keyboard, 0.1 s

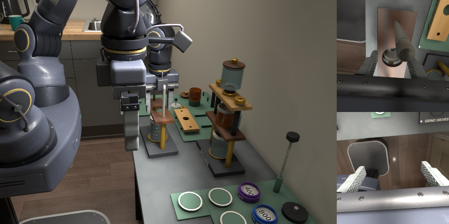R -61 231 385, 0 100 0, 22 0 -97, 110. L -16 376 729, 0 100 0, 96 0 27, 57. Base. Camera 503, 2 47 88, 100 -4 0

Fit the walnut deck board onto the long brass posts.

L> z15
